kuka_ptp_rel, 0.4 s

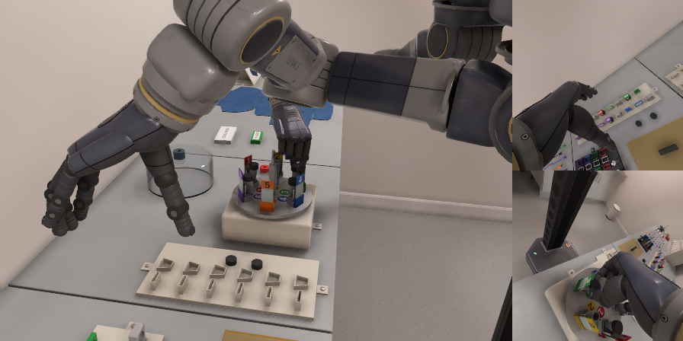R joints 67 66 -86 88 103 -98 -97, 380 -263 149, 0 -1 -100, -50 87 0, 9, tips 15 29 124, 15 64 125, 7 44 65, -10 42 58, -22 42 53. L joints -22 91 67 101 -58 -102 -69, 497 343 359, 0 0 -100, -100 0 0, 96, tips 15 12 123, 21 -106 124, 4 -106 125, -13 -107 122, -28 -104 102. Torso joints 697. Base. Camera 302 710 612, 16 -88 -44, -98 -18 1

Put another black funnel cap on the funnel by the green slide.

R: PTP_REL {A1 -0.06, A2 -0.57, A3 -0.39, A4 -0.42, A5 -0.62, A6 0.35, A7 -0.49}
R: GRIP(0.0)
